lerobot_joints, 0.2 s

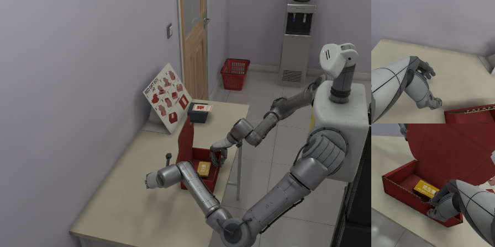R joints 29 42 -62 125 12 -76 75, 527 -103 905, -2 14 -99, 99 11 0, 1, tips 17 41 135, 25 57 136, 7 58 136, -11 57 132. L joints 33 33 -29 95 48 -61 72, 721 138 971, -4 -74 -67, -94 -20 28, 65, tips 12 -10 134, 25 -92 135, 7 -91 135, -11 -92 131. Torso joints 826. Base. Camera 163 1231 2064, 31 -78 -55, -94 -34 -5
{"right_j1.pos": 29.4, "right_j2.pos": 42.2, "right_j3.pos": -62.3, "right_j4.pos": 124.7, "right_j5.pos": 11.8, "right_j6.pos": -76.3, "right_j7.pos": 75.4, "right_grip.pos": 1, "right_thumb_x.pos": 16.9, "right_thumb_y.pos": 40.7, "right_thumb_z.pos": 134.9, "right_index_x.pos": 25.1, "right_index_y.pos": 57.4, "right_index_z.pos": 135.7, "right_middle_x.pos": 6.6, "right_middle_y.pos": 58.0, "right_middle_z.pos": 135.7, "right_ring_x.pos": -10.9, "right_ring_y.pos": 57.1, "right_ring_z.pos": 131.8, "left_j1.pos": 33.4, "left_j2.pos": 33.1, "left_j3.pos": -29.2, "left_j4.pos": 95.4, "left_j5.pos": 48.4, "left_j6.pos": -60.6, "left_j7.pos": 72.2, "left_grip.pos": 63, "left_thumb_x.pos": 12.0, "left_thumb_y.pos": -10.3, "left_thumb_z.pos": 134.0, "left_index_x.pos": 25.2, "left_index_y.pos": -91.9, "left_index_z.pos": 135.2, "left_middle_x.pos": 6.6, "left_middle_y.pos": -91.3, "left_middle_z.pos": 135.0, "left_ring_x.pos": -11.1, "left_ring_y.pos": -92.2, "left_ring_z.pos": 131.4, "t1.pos": 825.6, "forward.pos": 0.0, "left.pos": 0.0, "turn_left.pos": 0.0}

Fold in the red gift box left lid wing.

{"right_j1.pos": 29.3, "right_j2.pos": 42.1, "right_j3.pos": -62.4, "right_j4.pos": 124.3, "right_j5.pos": 11.6, "right_j6.pos": -76.0, "right_j7.pos": 75.4, "right_grip.pos": 0, "right_thumb_x.pos": 17.9, "right_thumb_y.pos": 51.2, "right_thumb_z.pos": 131.4, "right_index_x.pos": 24.0, "right_index_y.pos": 51.7, "right_index_z.pos": 133.8, "right_middle_x.pos": 6.1, "right_middle_y.pos": 52.9, "right_middle_z.pos": 134.3, "right_ring_x.pos": -10.9, "right_ring_y.pos": 54.5, "right_ring_z.pos": 131.6, "left_j1.pos": 33.5, "left_j2.pos": 32.5, "left_j3.pos": -29.5, "left_j4.pos": 95.9, "left_j5.pos": 47.2, "left_j6.pos": -60.8, "left_j7.pos": 73.0, "left_grip.pos": 63, "left_thumb_x.pos": 11.5, "left_thumb_y.pos": -10.1, "left_thumb_z.pos": 133.6, "left_index_x.pos": 25.1, "left_index_y.pos": -92.2, "left_index_z.pos": 135.7, "left_middle_x.pos": 6.6, "left_middle_y.pos": -90.5, "left_middle_z.pos": 135.1, "left_ring_x.pos": -11.0, "left_ring_y.pos": -91.9, "left_ring_z.pos": 131.4, "t1.pos": 825.5, "forward.pos": -0.1, "left.pos": 0.0, "turn_left.pos": 0.0}
